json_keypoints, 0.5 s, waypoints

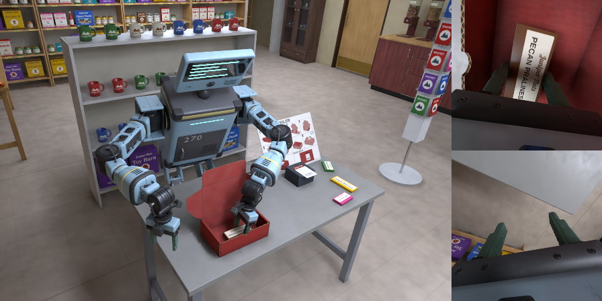R 602 -347 124, 0 0 -100, 71 71 0, 74. L 565 -8 26, 2 -22 -98, -100 -10 0, 59. Base. Camera 1466 -546 1014, -78 39 -49, 43 90 4
{"right": {"points": [602.1, -347.0, 243.8, 568.7, -380.4, 123.8, 635.5, -313.6, 123.8]}, "left": {"points": [563.0, 18.3, 143.1, 525.8, -11.8, 26.1, 604.7, -4.0, 25.9]}, "base": [0.0, 0.0, 0.000]}

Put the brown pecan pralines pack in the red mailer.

{"right": {"points": [601.8, -347.1, 243.0, 568.3, -380.5, 123.0, 635.0, -313.7, 122.9]}, "left": {"points": [562.7, 19.3, 138.5, 518.1, -11.4, 21.5, 611.8, -2.1, 21.2]}}
